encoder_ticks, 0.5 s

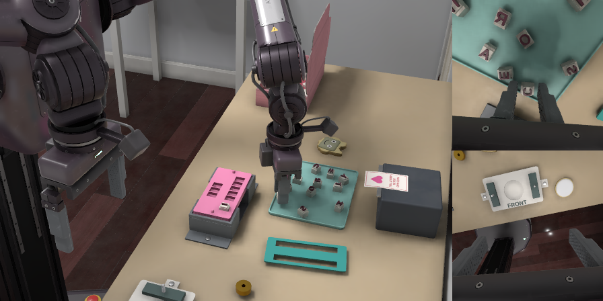R joints -11 132 35 128 -74 43 152, 363 -255 251, 0 0 -100, 0 -100 0, 110. L joints 109 33 -126 101 -63 11 8, 482 168 23, 0 0 -100, 53 -85 0, 27. Torso joints 706. Base. Camera 796 -746 795, -35 74 -57, 90 43 0
1925,3549,2447,3507,1202,2534,3775,110,3292,2422,618,3198,1333,2173,2137,27,706,0,0,2048

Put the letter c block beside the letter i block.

1924,3549,2447,3507,1202,2534,3776,110,3299,2428,622,3205,1328,2177,2140,0,706,0,0,2048
